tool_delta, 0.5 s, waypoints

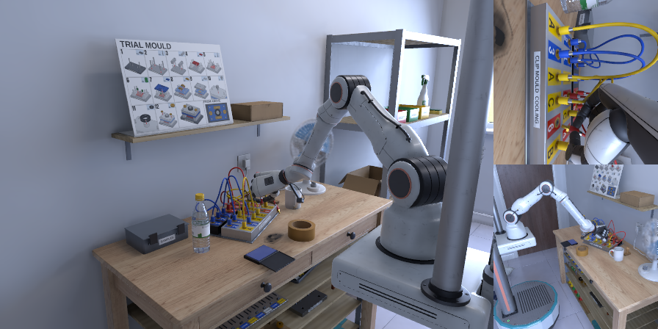R 60 564 1535, -11 68 73, -99 0 -14, 0, tips 23 50 155, 26 78 158, 10 65 88, -14 62 79, -32 60 72. Base. Camera 641, 0 25 97, 100 0 0

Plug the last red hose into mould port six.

R506502501500500500499t502513495i503488494m500500499r500500500l500500499 B500500500
